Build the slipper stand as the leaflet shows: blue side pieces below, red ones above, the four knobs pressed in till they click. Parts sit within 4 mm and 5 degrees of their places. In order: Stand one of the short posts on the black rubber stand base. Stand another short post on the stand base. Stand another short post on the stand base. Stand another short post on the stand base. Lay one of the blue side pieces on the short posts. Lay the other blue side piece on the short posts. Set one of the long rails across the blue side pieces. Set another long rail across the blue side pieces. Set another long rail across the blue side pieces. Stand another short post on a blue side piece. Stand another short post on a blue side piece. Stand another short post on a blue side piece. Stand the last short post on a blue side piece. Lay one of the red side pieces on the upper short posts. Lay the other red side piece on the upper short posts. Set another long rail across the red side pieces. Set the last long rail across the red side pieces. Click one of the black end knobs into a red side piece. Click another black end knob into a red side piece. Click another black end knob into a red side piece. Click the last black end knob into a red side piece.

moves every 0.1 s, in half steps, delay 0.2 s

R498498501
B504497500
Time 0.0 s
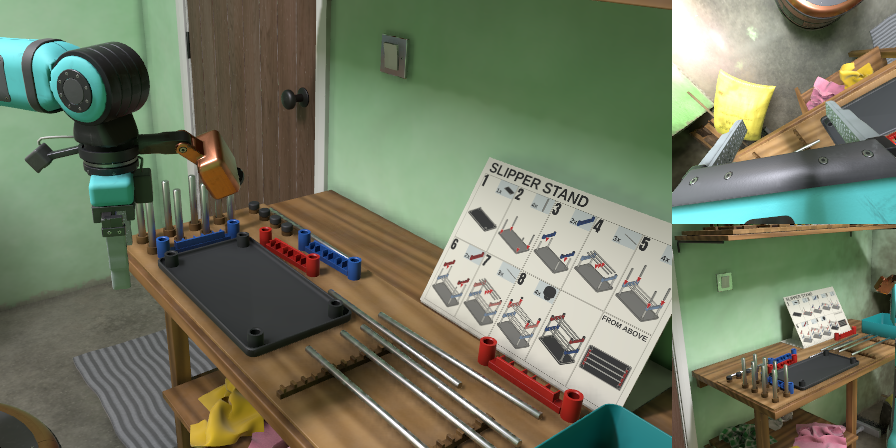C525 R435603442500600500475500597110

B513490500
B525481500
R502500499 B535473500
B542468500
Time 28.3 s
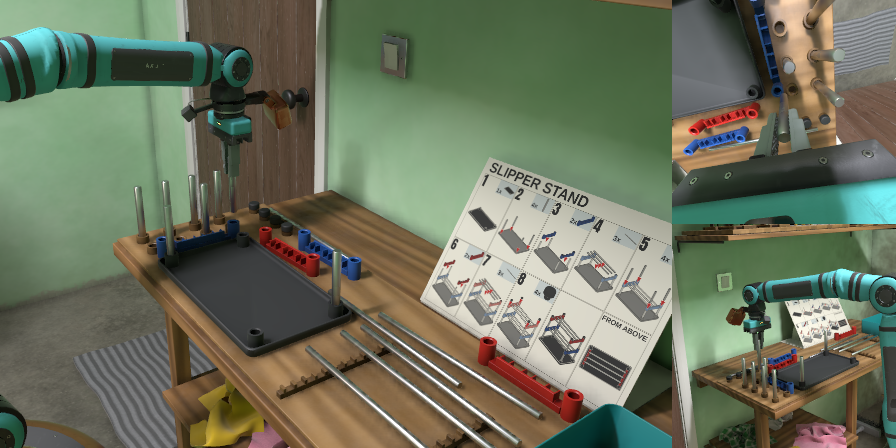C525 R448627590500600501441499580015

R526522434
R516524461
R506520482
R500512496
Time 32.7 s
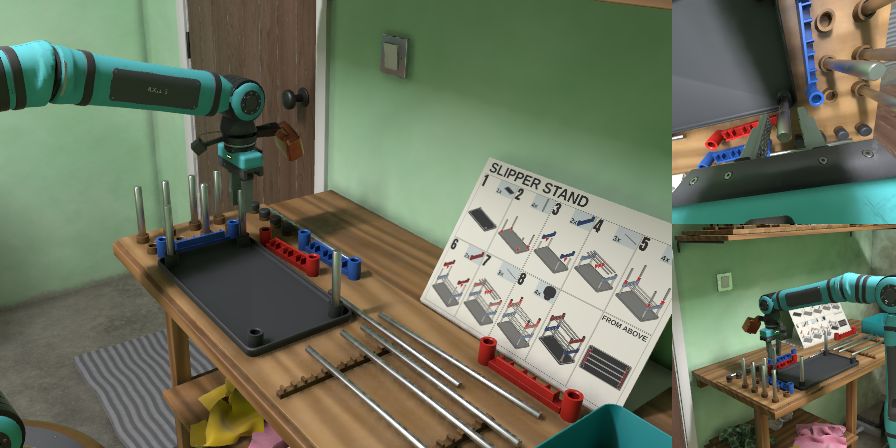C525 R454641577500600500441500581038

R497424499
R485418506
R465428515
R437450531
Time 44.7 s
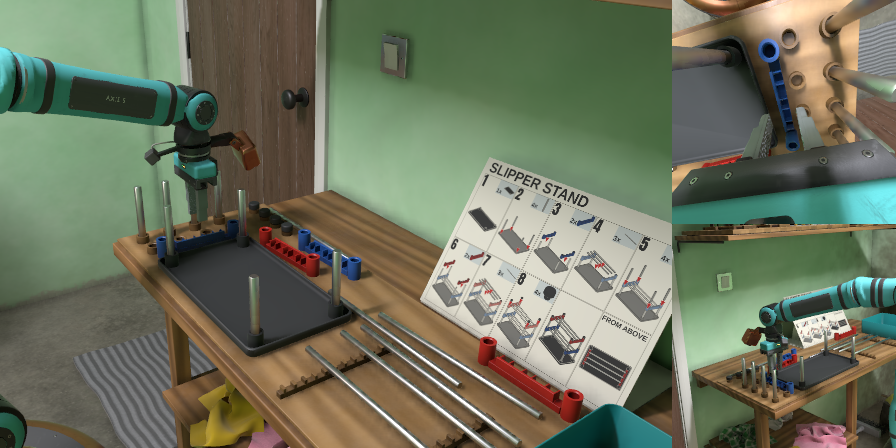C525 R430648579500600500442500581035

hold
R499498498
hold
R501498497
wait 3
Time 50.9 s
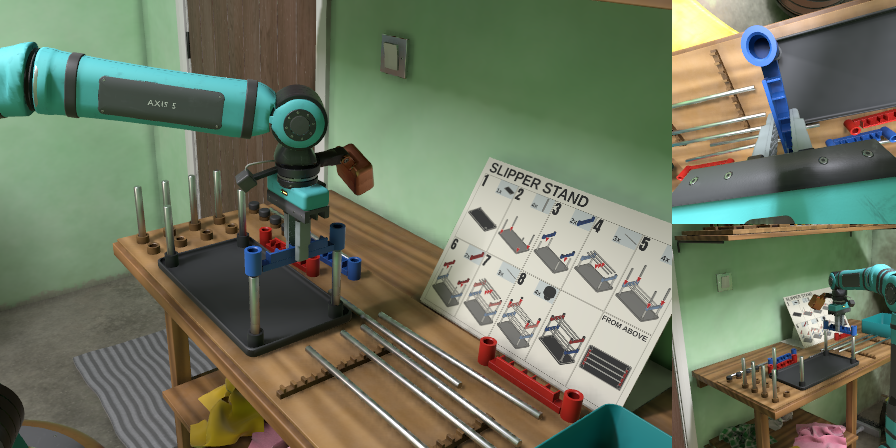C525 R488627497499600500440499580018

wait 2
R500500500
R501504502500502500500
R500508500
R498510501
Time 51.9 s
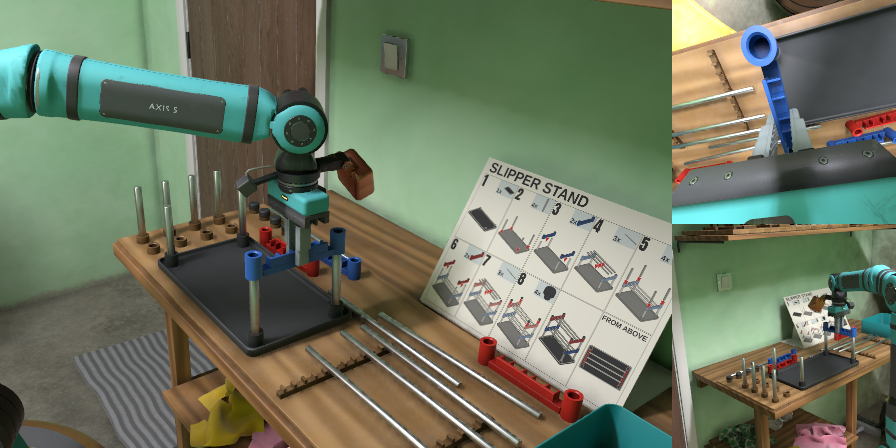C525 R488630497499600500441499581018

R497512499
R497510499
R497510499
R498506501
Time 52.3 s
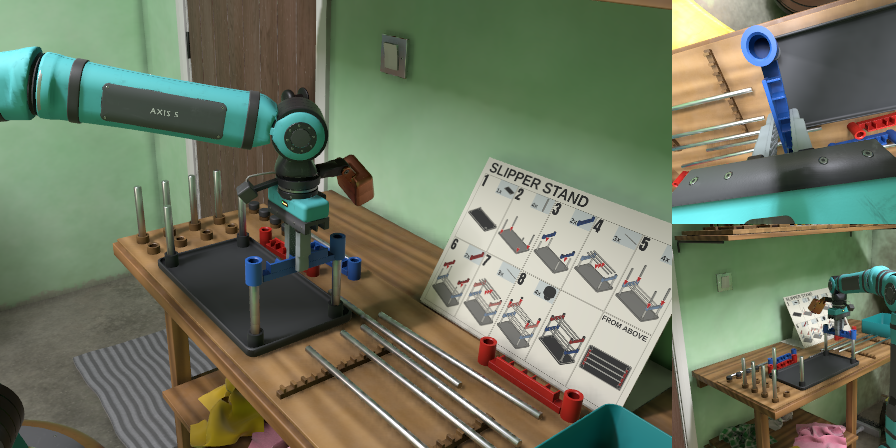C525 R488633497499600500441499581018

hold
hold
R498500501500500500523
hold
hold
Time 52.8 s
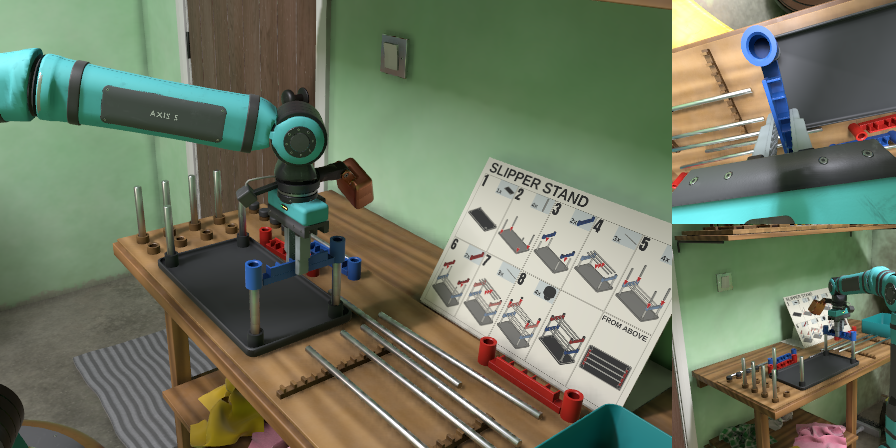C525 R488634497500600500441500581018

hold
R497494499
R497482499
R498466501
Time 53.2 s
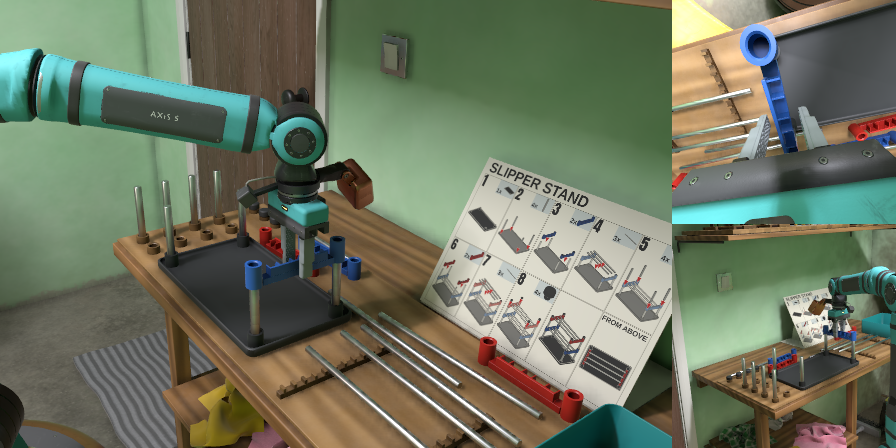C525 R488634497499600500441499581041

R501450506499508498500
R503442516499520498500
R504450535500530500500
R507466551498538501487
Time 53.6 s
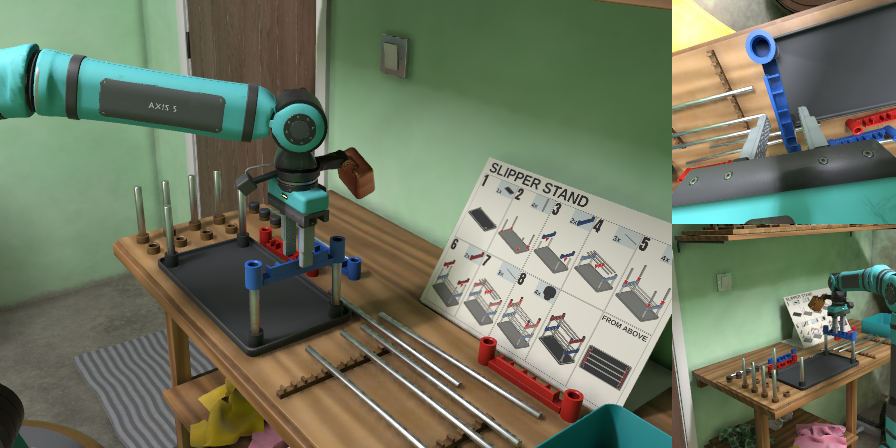C525 R488626498500600500445500584041

R510484563498542501500
R508496570498544501500
R510504574500544500500
R509510577500544500500
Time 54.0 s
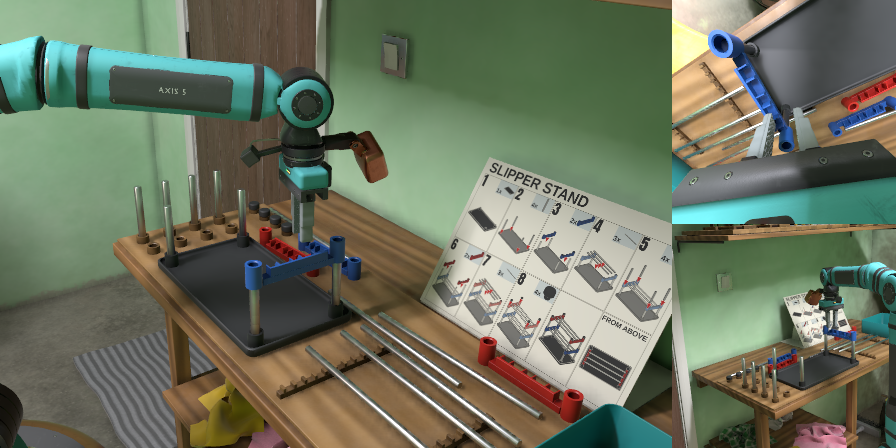C525 R490622509499600499468501595028

R510516579500544500500
R510518579500544500500
R511520578502544499500
R511524578502544499500
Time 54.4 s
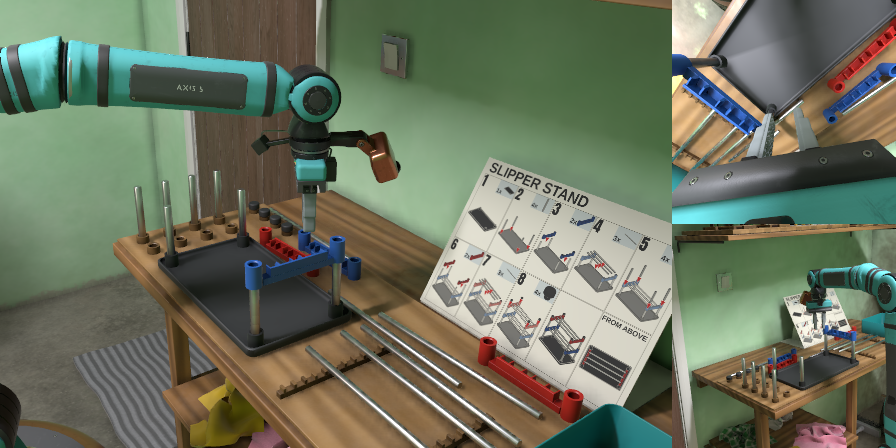C525 R492625523499600499497501600028

R510526579502544499500
R511530576500544500500
R512532575500544500500
R512532575502544499500
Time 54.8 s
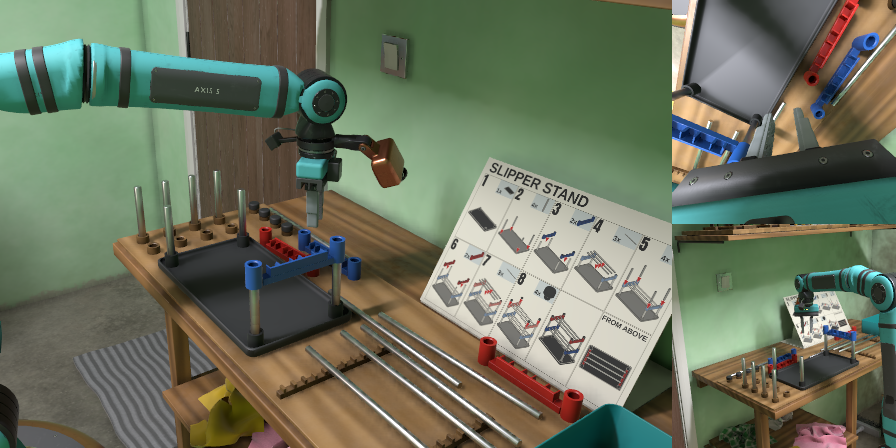C525 R494630538499600499525501597028

R512534573502544499500
R511536571502544499500
R514540568500544500500
R513542566499542498500
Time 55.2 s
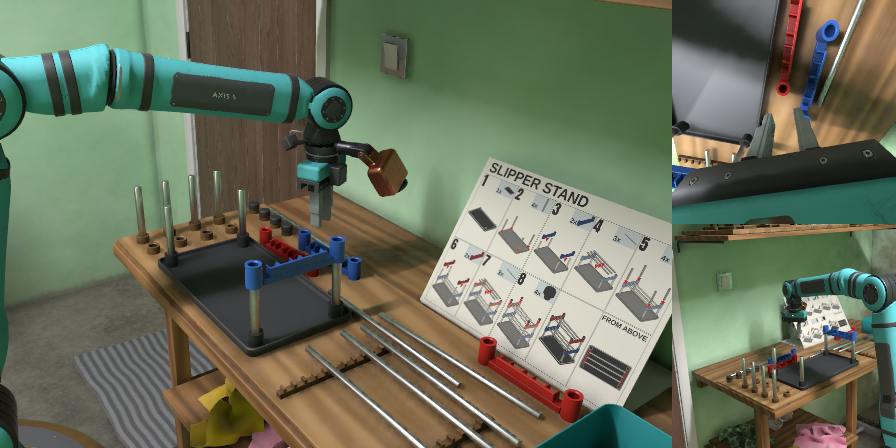C525 R497637551499600500552501586028

R512542554499538498500
R509540542500532500500
R506532524502524499500
R504524514502516499500
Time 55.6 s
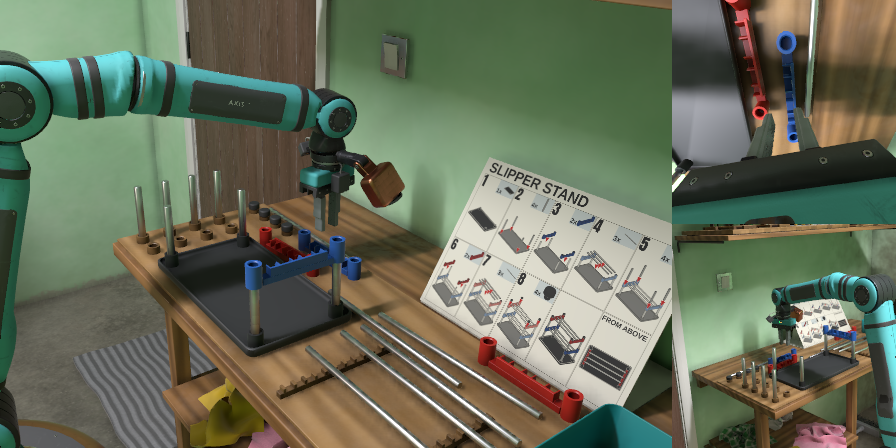C525 R499645562500600499571501570028

R499512503
hold
hold
R499496498500500500500
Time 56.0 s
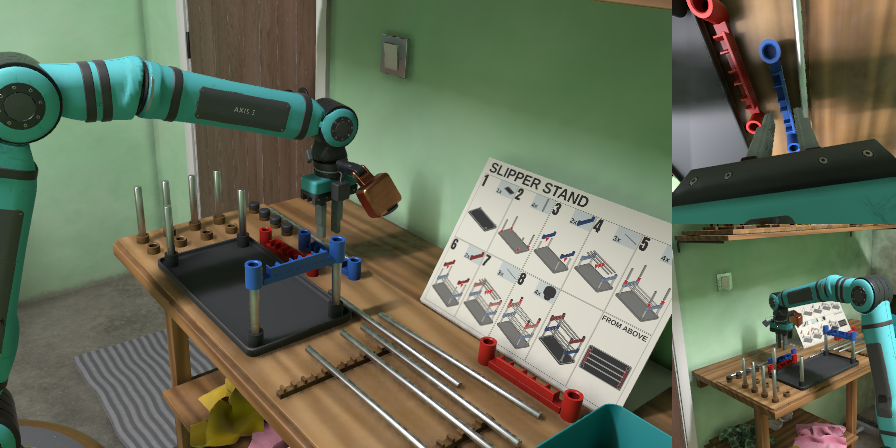C525 R500649564500600500576500565028

hold
R497498499
R497508499
R499520498
R502540499
R501554497
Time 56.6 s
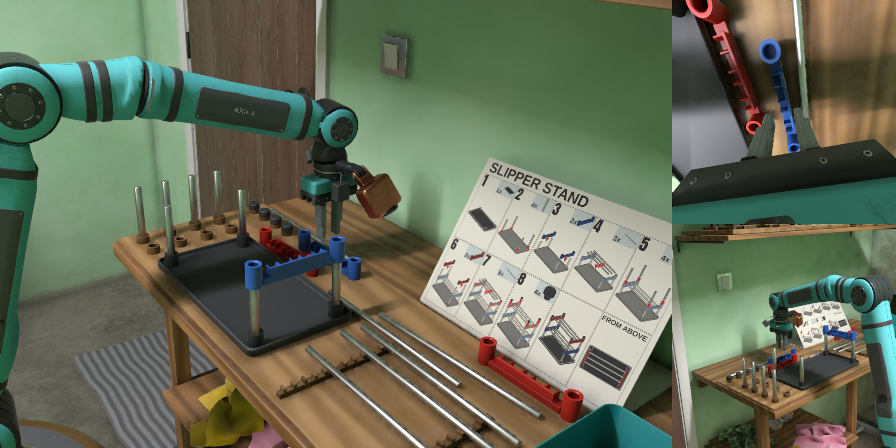C525 R500650564500600500576500565028

R499556498500502500500
R499548498
R499534498
R499522498
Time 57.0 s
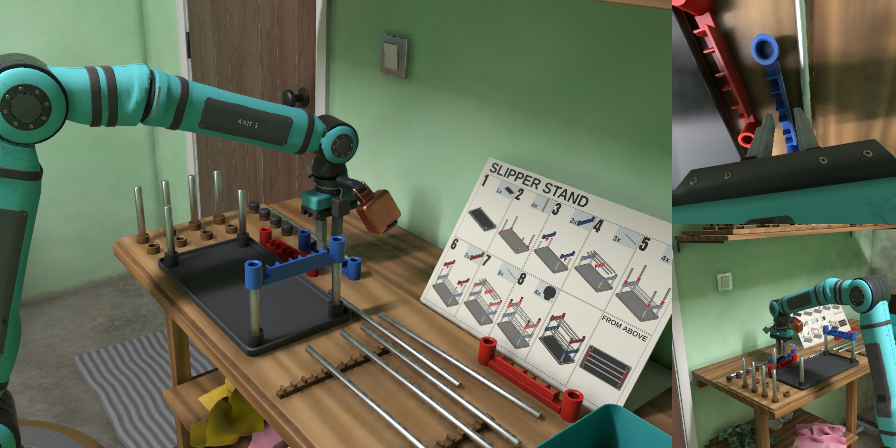C525 R500659564499600500577501564028

R499510498
hold
hold
R497496499500500500473
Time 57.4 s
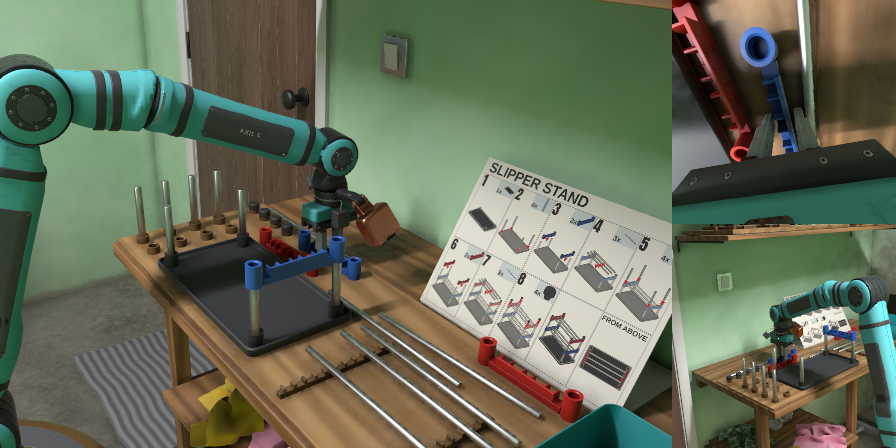C525 R500664564500600500577501564028

hold
hold
R499498498
hold
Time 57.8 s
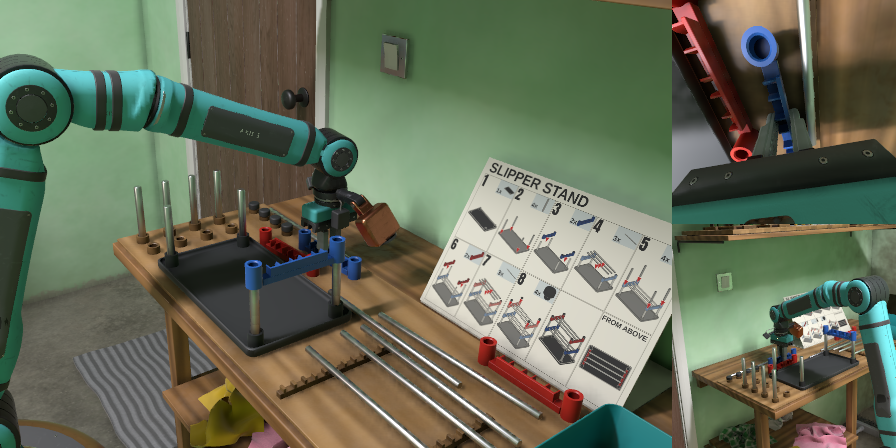C525 R500664564499600500577501564018

hold
hold
hold
R498496496
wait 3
R499482498502498499500
R497466497502494499500
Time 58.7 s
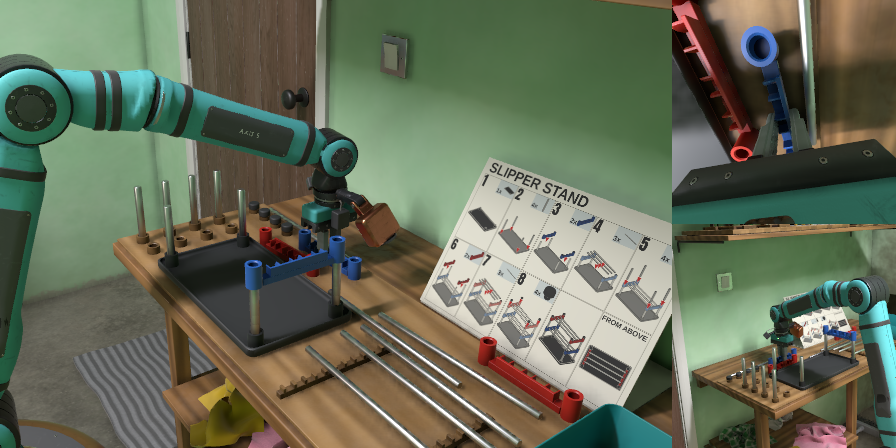C525 R500664563499600500577501564018

R488444497500484500500
R474432496500472500500
R461428495500462500500
R449432493500458500500
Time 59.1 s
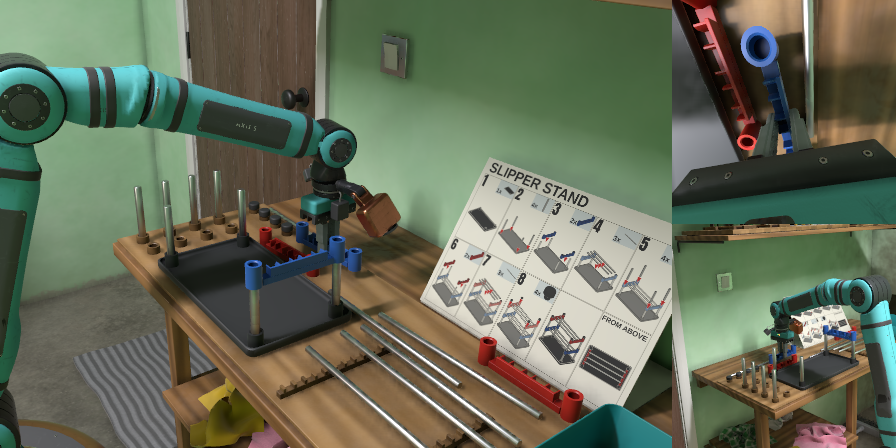C525 R498656563500600500570500571018

R443442494500456500500
R439446495500456500500
R438450496500456500500
R436452497500456500500
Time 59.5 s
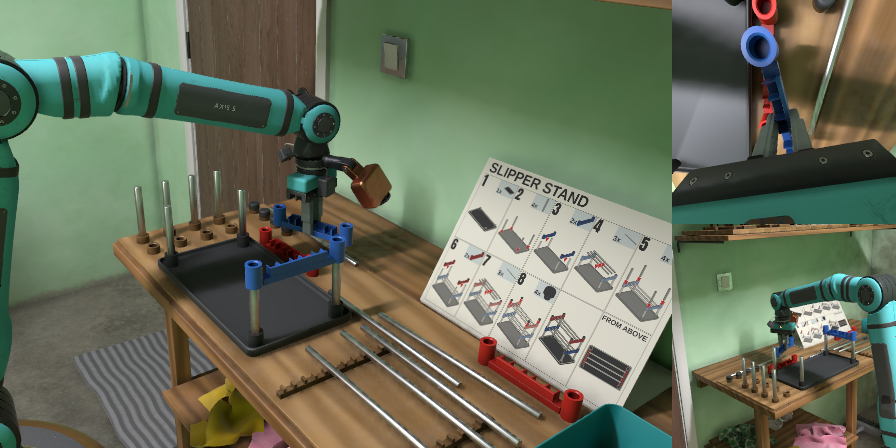C525 R489645562500600500548500588018

R431456497500456500500
R429458497500456500500
R428460498500456500500
R428462500501456502500
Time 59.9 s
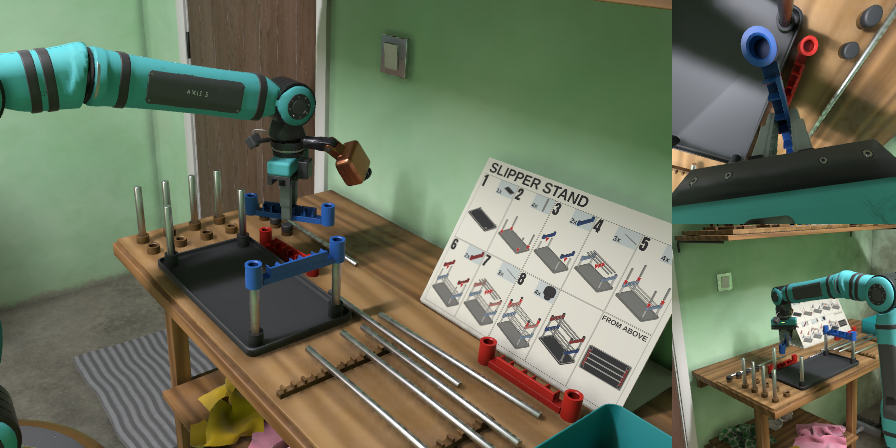C525 R477637562500600499521500598018

R428464500503456501500
R425466503501456502500
R424468504500456500500
R424470504500456500500
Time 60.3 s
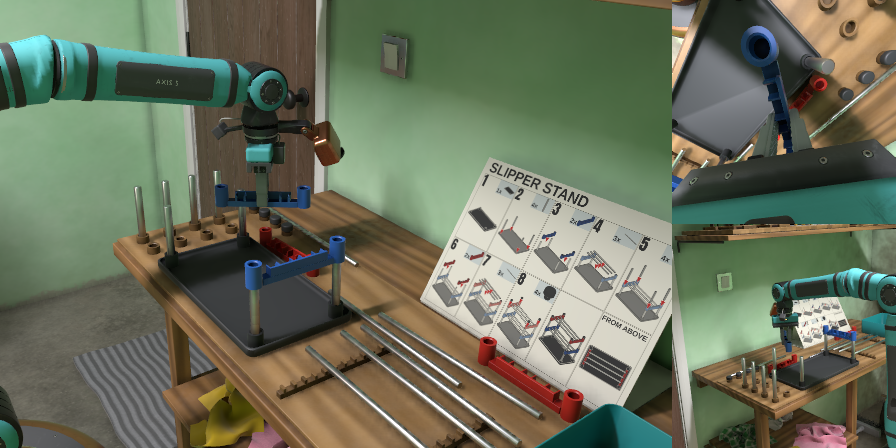C525 R463630563500600500493500600018

R424474504501456502500
R424476504501456502500
R428480505501458502500
R432486505503460501500
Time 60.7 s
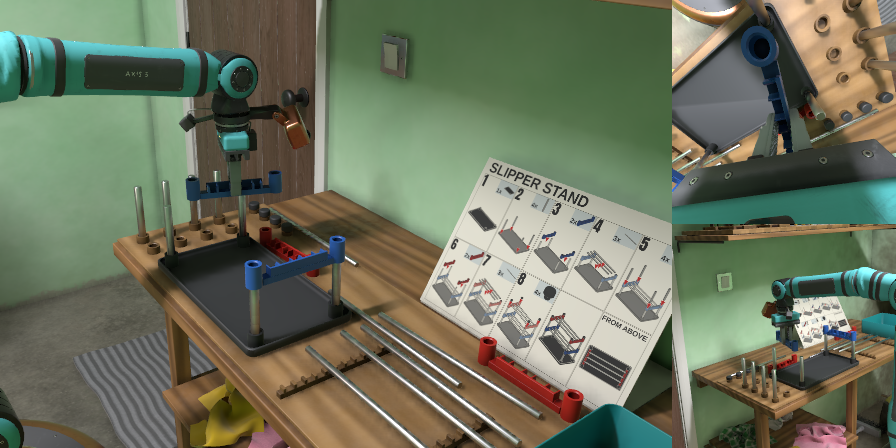C525 R449626564500600500465500594018

R445494504501464502500
R458500505501470502500
R475508502501482502500
R486514502
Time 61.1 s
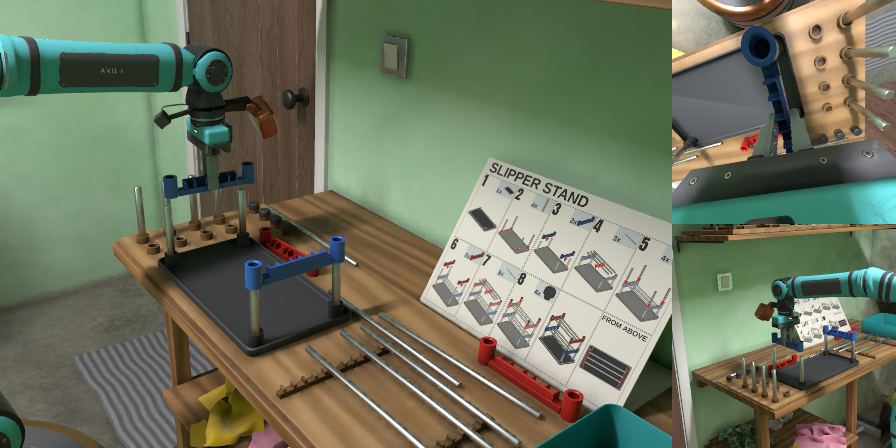C525 R439625565500600500443500582018

R493510499
R497504499
hold
hold
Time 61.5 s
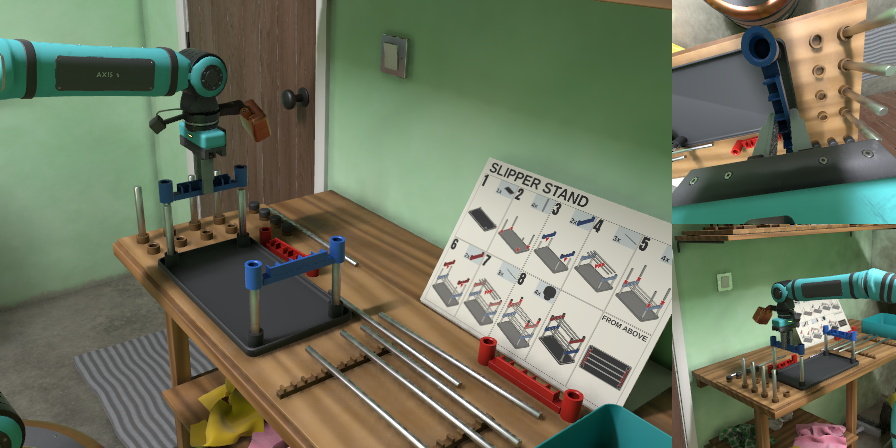C525 R437627565499600500441499581018

R499500498
R497504499499498498500
R497508499
R496510500
R497512499
R497512499
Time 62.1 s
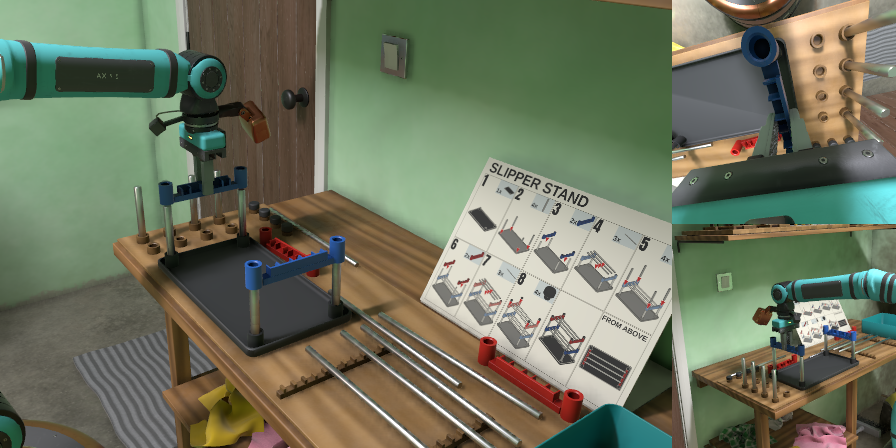C525 R437628565500600500440500580018

R499510498
R499510498
R499510498
R499510498
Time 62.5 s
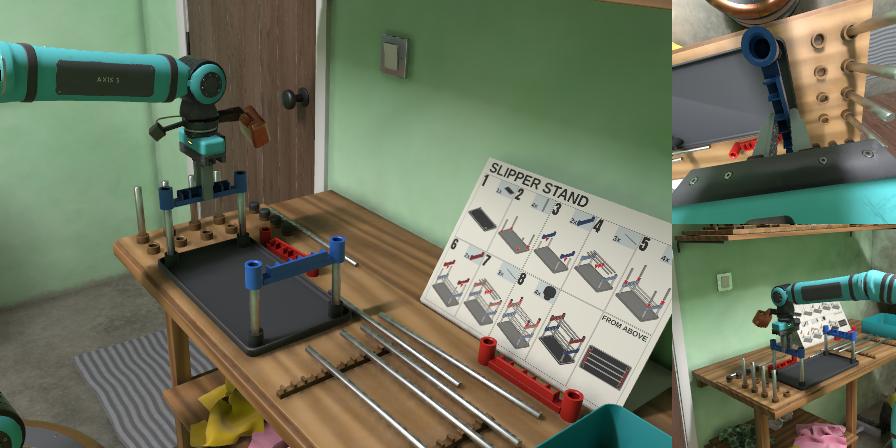C525 R437631565500600500440500580018

R497510499
R497510497
hold
R499502498
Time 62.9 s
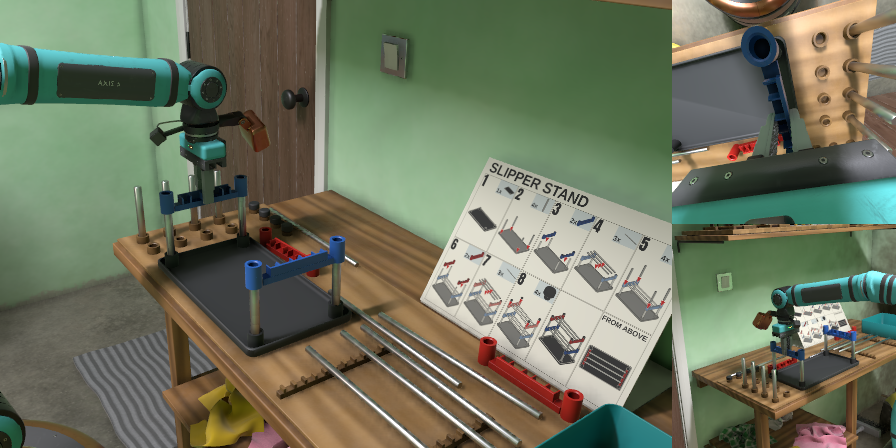C525 R437633566500600500440500580018

hold
hold
hold
R497500499500500500523
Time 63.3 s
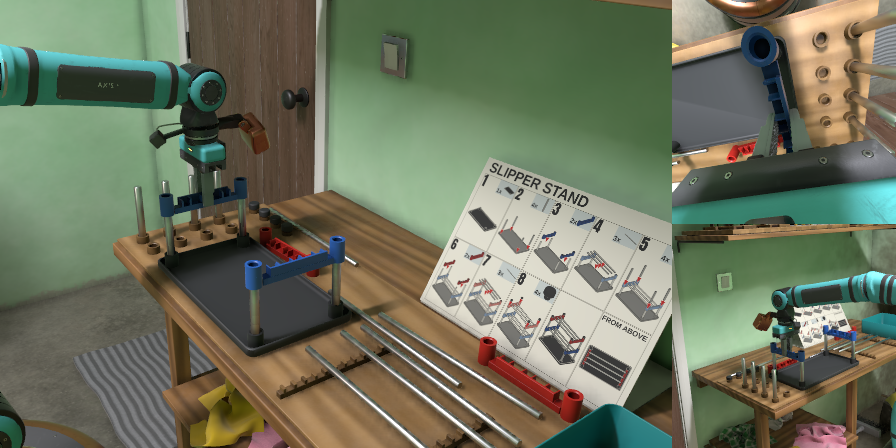C525 R437634565500600500440500580018

hold
hold
hold
R498494496
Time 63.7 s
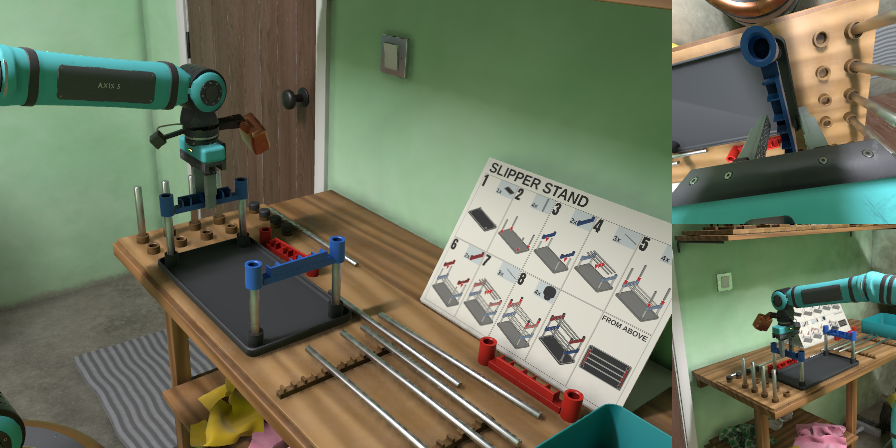C525 R437634566500600500440500580041

R499480498
R499464498500502500500
R505446502500510500500
R513438505500520500494
R528442514500530500500
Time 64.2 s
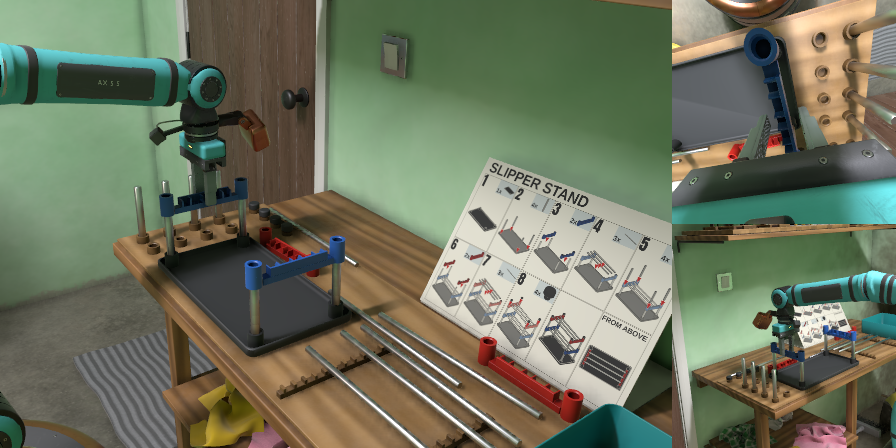C525 R437630565500600500441500581041

R540454522500538500500
R547470530500542500500
R552482530500542500500
R552490530500542500500
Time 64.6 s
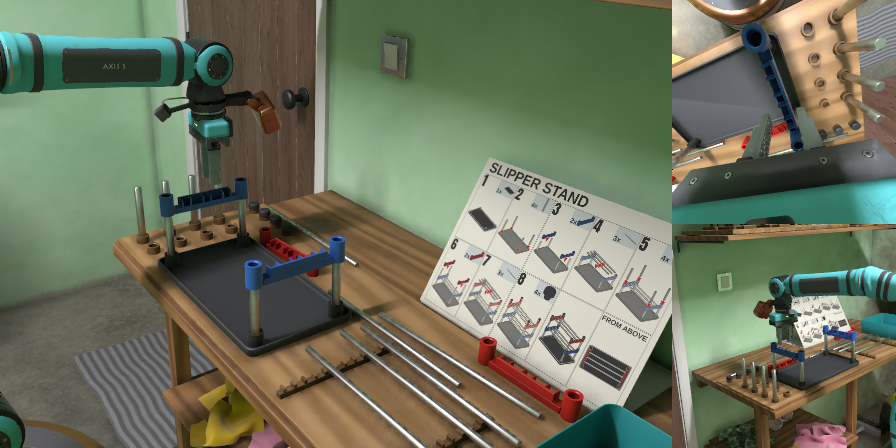C525 R443621569500600500458500591035

R555496531500542500500
R555502531500542500500
R555506531500542500500
R554510529500542500500
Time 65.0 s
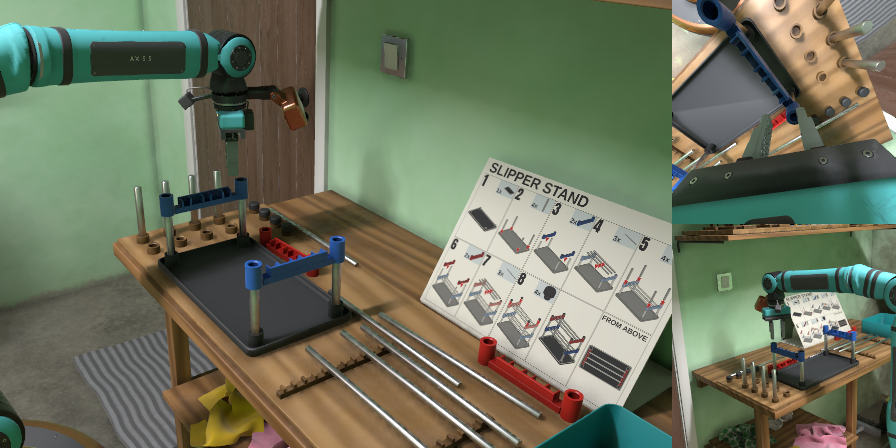C525 R453619575499600500484500599035

R554512529500542500500
R553516527500542500500
R553518527500542500500
R550522526500542500500
